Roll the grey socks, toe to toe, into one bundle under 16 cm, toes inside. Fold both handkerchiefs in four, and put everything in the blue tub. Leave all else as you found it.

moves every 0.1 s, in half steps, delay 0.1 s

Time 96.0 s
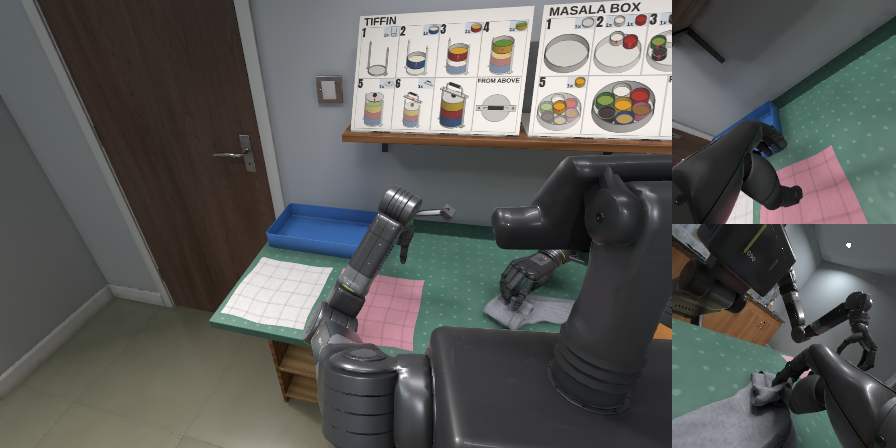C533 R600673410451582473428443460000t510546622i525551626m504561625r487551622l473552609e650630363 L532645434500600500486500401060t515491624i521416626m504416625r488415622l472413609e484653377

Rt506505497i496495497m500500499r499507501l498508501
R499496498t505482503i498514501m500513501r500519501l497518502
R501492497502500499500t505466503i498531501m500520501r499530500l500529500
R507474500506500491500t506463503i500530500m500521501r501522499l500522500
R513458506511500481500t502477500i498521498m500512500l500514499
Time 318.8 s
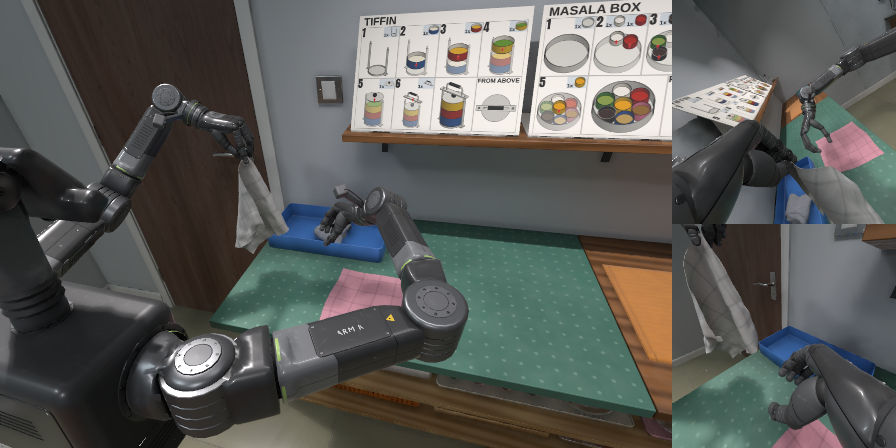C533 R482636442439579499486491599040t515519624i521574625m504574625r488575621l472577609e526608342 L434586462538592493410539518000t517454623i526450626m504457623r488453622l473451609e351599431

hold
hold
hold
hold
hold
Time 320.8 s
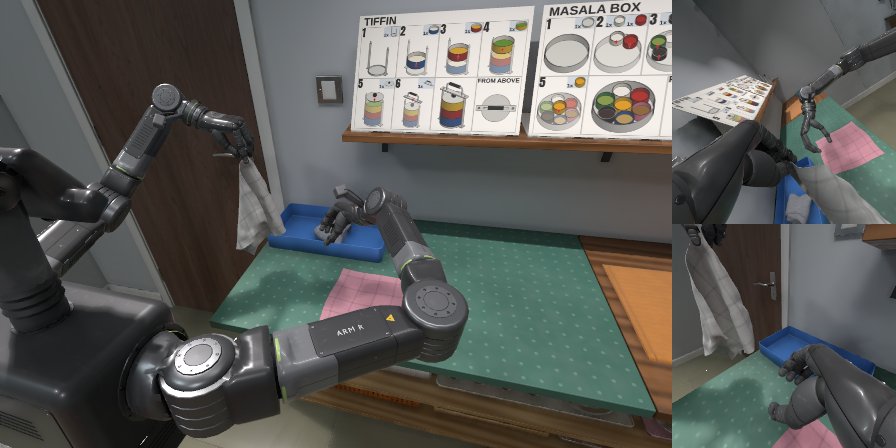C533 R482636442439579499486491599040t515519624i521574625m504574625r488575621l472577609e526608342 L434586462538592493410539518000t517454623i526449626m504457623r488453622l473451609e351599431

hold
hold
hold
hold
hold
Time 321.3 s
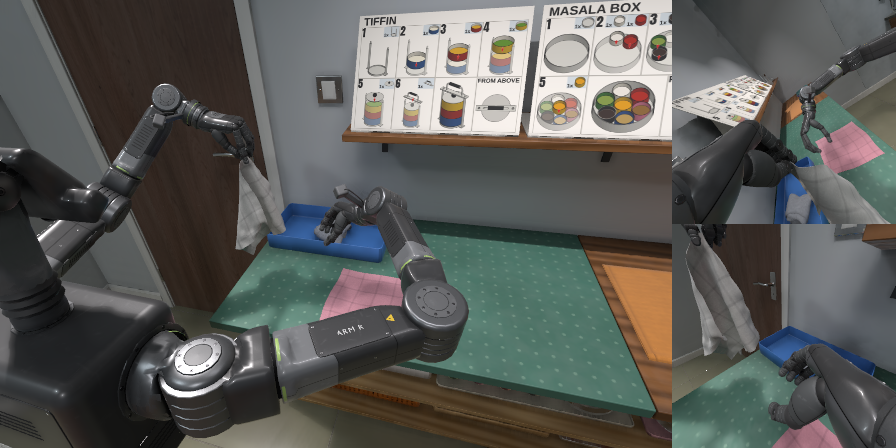C533 R482636442439579499486491599040t515519624i521574625m504574625r488575621l472577609e526608342 L434586462538592493410539518000t517454623i526450626m504457623r488453622l473451609e351599431

hold
hold
hold
hold
hold
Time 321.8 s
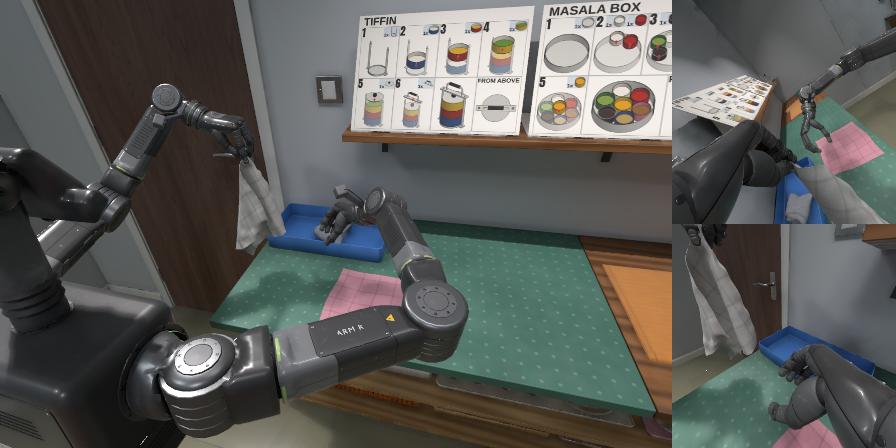C533 R482636442439579499486491599040t515519624i521574625m504574625r488575621l472577609e526608342 L434586462538592493410539518000t517454623i526450626m504456624r488453622l473451609e351599431

hold
hold
hold
hold
hold
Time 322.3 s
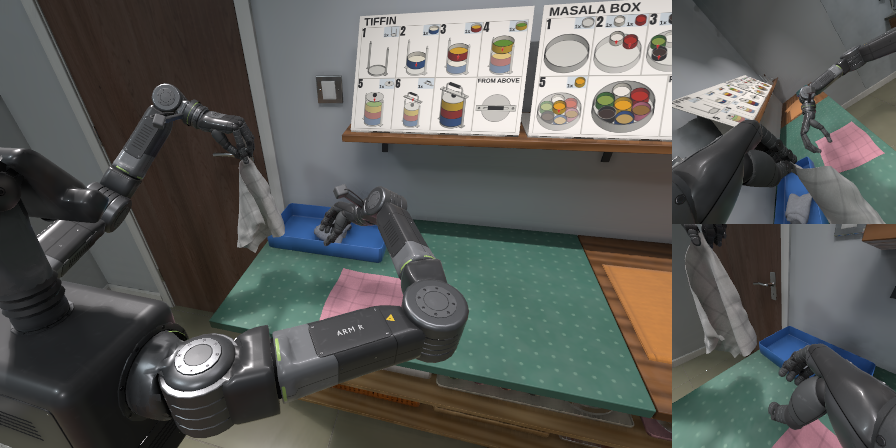C533 R482636442439579499486491599040t515519624i521574625m504574625r488575621l472577609e526608342 L434586462538592493410539518000t517454623i526450626m504456624r488453622l473451609e351599431

R478494507498498504500t500501500i500499500r500497500l500497500
R461490517494494506500t501510498i500495499m500498499
R448488523494492509500t500502500i500497500m500498500r500498500
R449486524494492509500t500506499i500497499
R448488523492492510500t501515497i500492499m500496500
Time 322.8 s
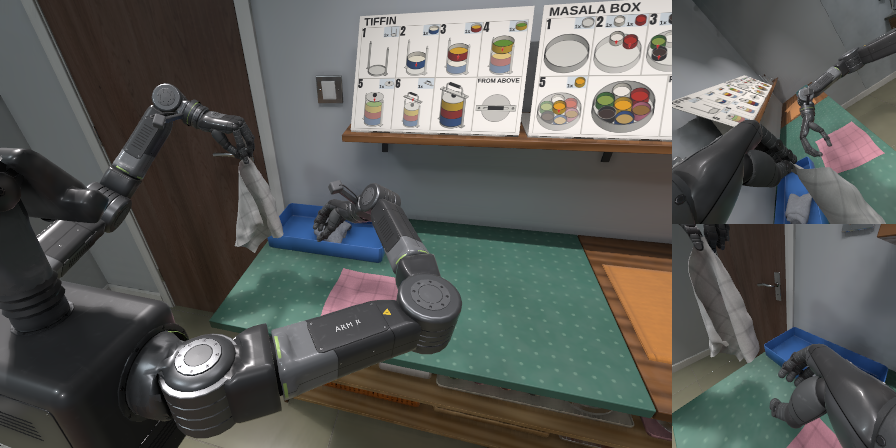C533 R478635444437577495484493598034t516524624i521571625m504573624r488572621l472574609e524609347 L434586462538592493410539518000t517454623i526450626m504456624r488453622l473451609e351599431

R451486523494492509500t500501500i500499500m500500501
R451486523494492509500t499494501i500503501m500500501
R449488521494492509500
R448488523494494509500e475496545
R449488521493494507500
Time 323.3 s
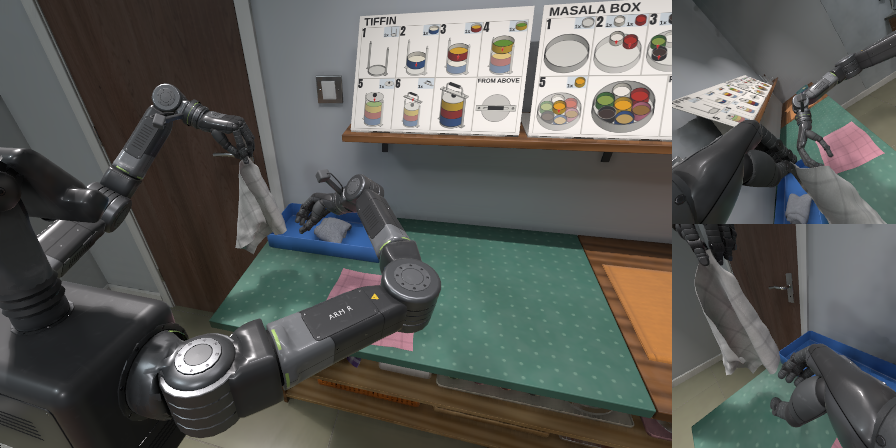C533 R464632451431571486477497597032t515524624i521571625m504572626r488572621l472574609e519609358 L434587462538592493410539518000t517454623i526450626m504456624r488453622l473451609e351599431

R447488518493492507500
R446490512494492506500
R444494506495494503500
R442494500496494501500
R442496495494494499500
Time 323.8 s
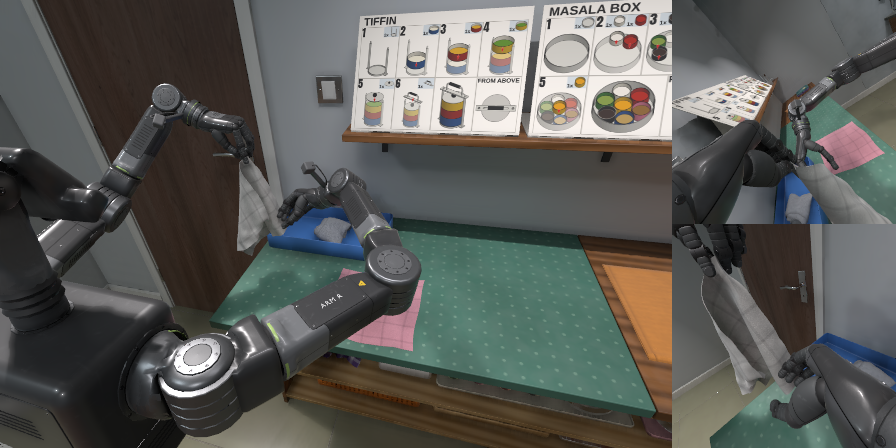C533 R452630454428566478471501596034t515523624i521571625m504572626r488572621l472574609e513609367 L434586462538592493410539518000t517454623i526450626m504456624r488453622l473451609e351599431

R445496493494496499500
R455498494496496498500e487490516
R462498494e491490511
R478498495
hold
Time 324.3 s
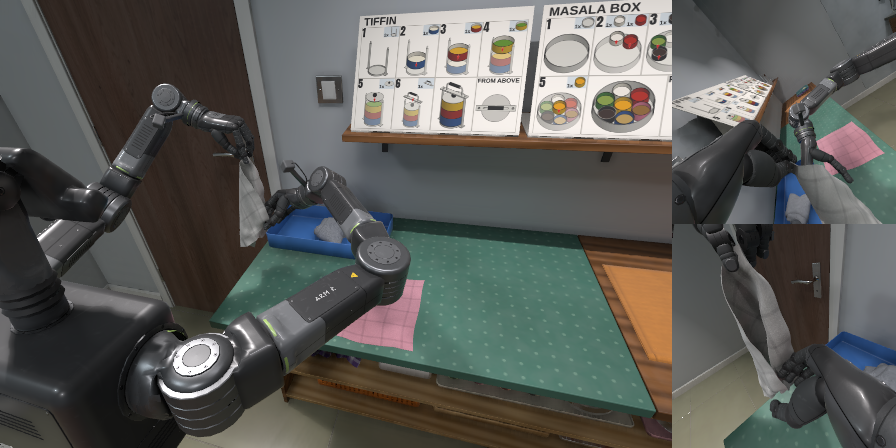C533 R440629453430566472467505594034t515523624i521571625m504572626r488572621l472574609e510607371 L434586462538592493410539518000t517454623i526450626m504456624r488453622l473451609e351599431

hold
hold
hold
hold
hold
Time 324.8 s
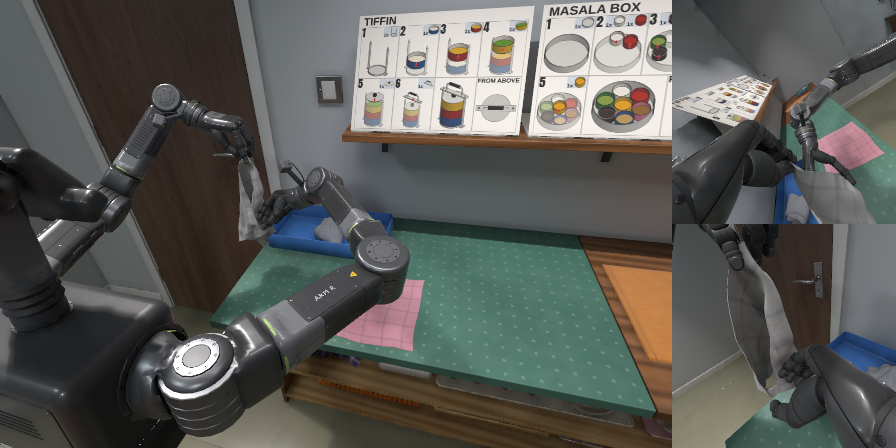C533 R439629453430566472467505594034t515523624i521571625m504572626r488572621l472574609e510607371 L434586462538592493410539518000t517454623i526450626m504456624r488453622l473451609e351599431

hold
hold
hold
hold
hold
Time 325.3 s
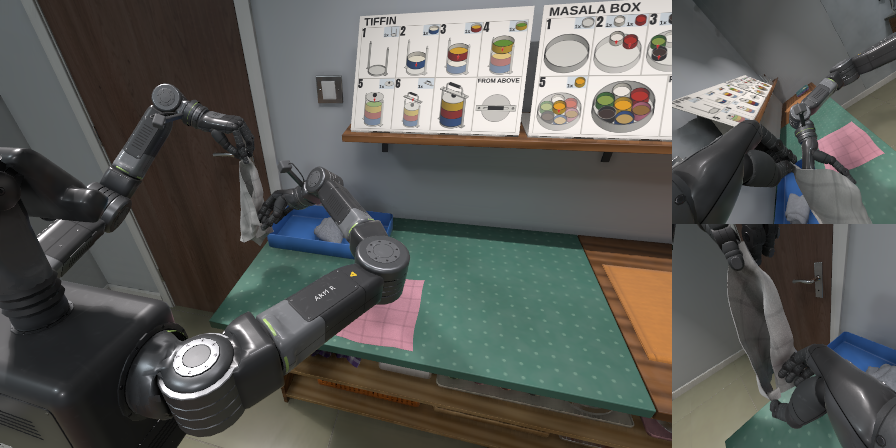C533 R439630453430566472467505594034t515523624i521571625m504572626r488572621l472574609e510607371 L434586462538592493410539518000t517454623i526450626m504457623r488453622l473451609e351599431

hold
hold
hold
hold
hold
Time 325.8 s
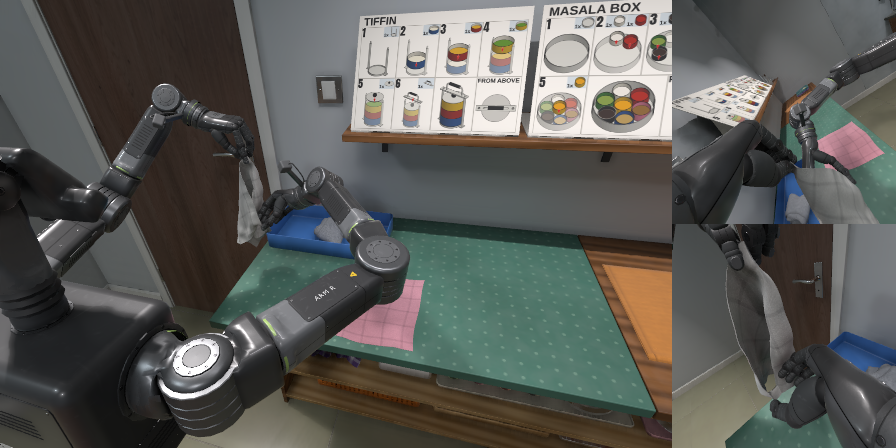C533 R439630453430566472467505594034t515523624i521571625m504572626r488572621l472574609e510607371 L434586462538592493410539518000t517454623i526450626m504457623r488453622l473451609e351599431

hold
hold
hold
hold
hold
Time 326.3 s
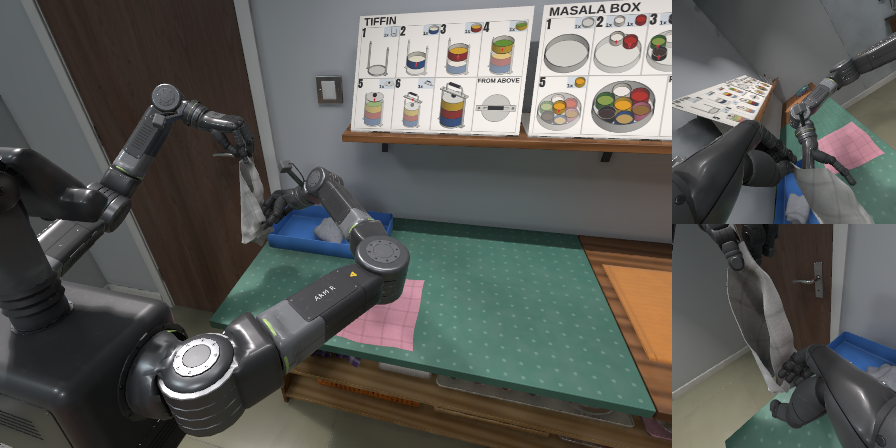C533 R439630453430566472467505594034t515523624i521571625m504572626r488572621l472574609e510607371 L434586462538592493410539518000t517454623i526450626m504457623r488453622l473451609e351599431

hold
hold
hold
hold
hold
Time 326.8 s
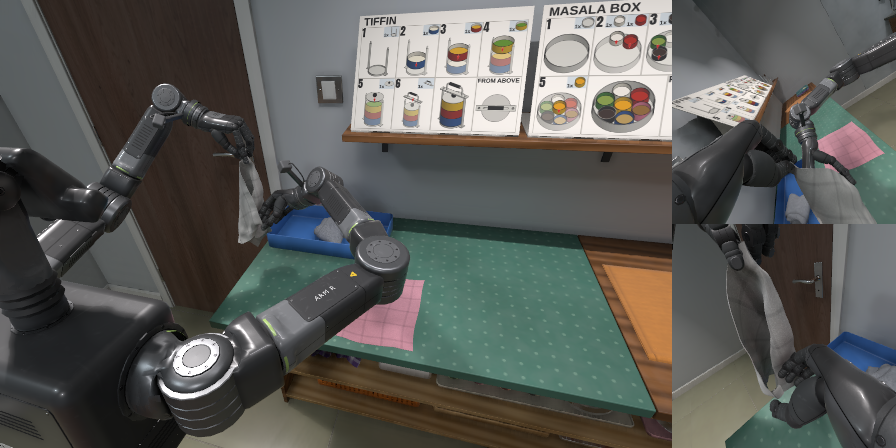C533 R439629453430566472467505594034t515523624i521571625m504572626r488572621l472574609e510607371 L434586462538592493410539518000t517454623i526450626m504457623r488453622l473451609e351599431

hold
hold
hold
hold
hold
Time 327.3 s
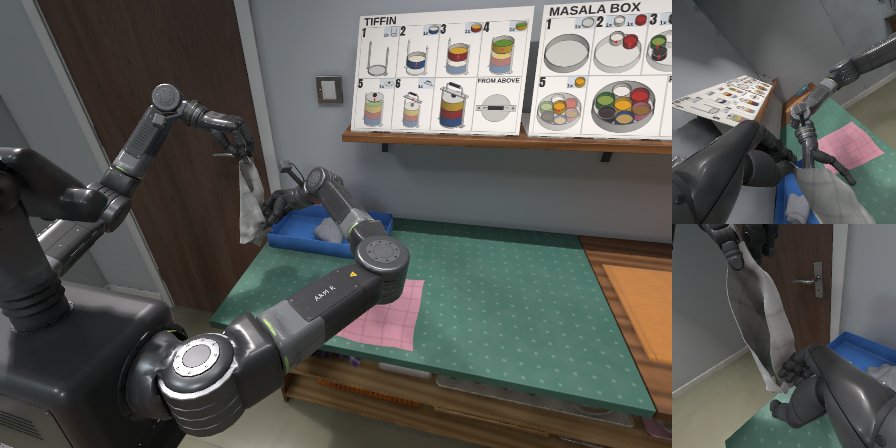C533 R439630453430566472467505594034t515523624i521571625m504572626r488572621l472574609e510607371 L434586462538592493410539518000t517454623i526450626m504457623r488453622l473451609e351599431

hold
hold
hold
hold
hold
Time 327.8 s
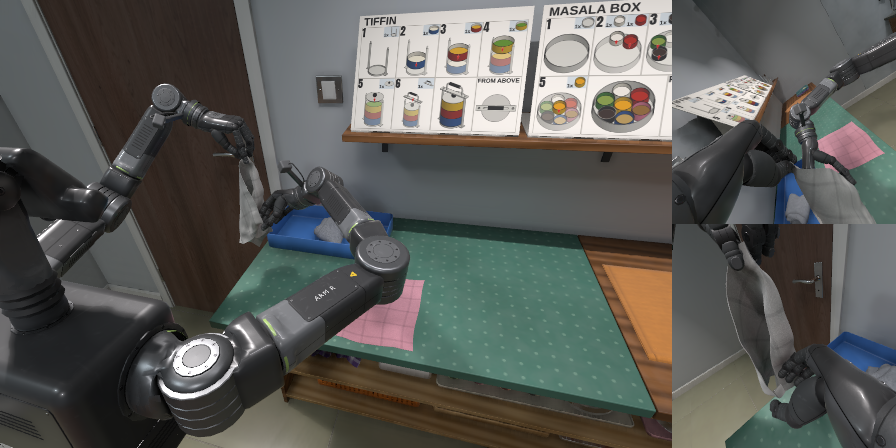C533 R439630453430566472467505594034t515523624i521571625m504572626r488572621l472574609e510607371 L434586462538592493410539518000t517454623i526450626m504457623r488453622l473451609e351599431

hold
hold
hold
hold
hold
